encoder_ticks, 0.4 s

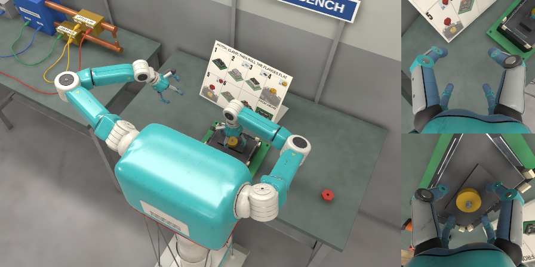R joints 70 18 -66 95 70 -96 93, 389 -3 95, 1 -1 -100, 99 -12 1, 85, tips 0 -49 123, 49 0 123, 0 49 124, -48 0 123. L joints 41 94 -39 128 -90 51 -46, 425 323 218, 44 -35 -83, -15 -94 31, 94, tips 0 53 124, 54 0 123, 0 -54 123, -54 0 123. Torso joints 508. Base. Camera -478 -401 1522, 48 31 -82, 50 -87 -4
2844,2255,1291,3128,2848,950,3104,85,0,-49,123,49,0,123,0,49,124,-48,0,123,2511,3119,1602,3501,1020,2633,1523,94,0,53,124,54,0,123,0,-54,123,-54,0,123,508,0,0,2048

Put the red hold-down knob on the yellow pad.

2776,2423,1376,3332,2842,1017,3062,90,0,-52,123,52,0,123,0,52,123,-52,0,123,2511,3119,1602,3502,1019,2634,1525,94,0,53,124,54,0,123,0,-54,123,-54,0,123,508,0,0,2048
